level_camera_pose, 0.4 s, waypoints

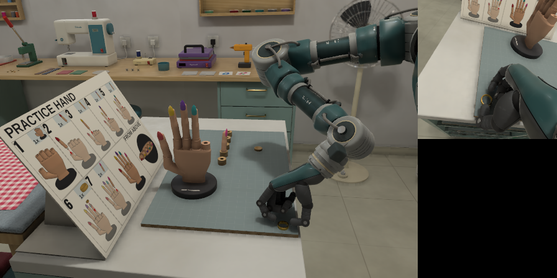R 137 454 557, -15 92 -36, -92 0 40, 16, tips 17 25 107, 17 68 108, 7 43 74, -10 41 66, -21 39 59. Base. Camera 1290, -1 42 91, 100 3 0
R534614389485592464408500540016t500500500i500500500m500500500r500500500l500500500 B500500500

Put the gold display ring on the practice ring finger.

R534616389484592465408499540008t501504500i501492500l500500499 B500499500
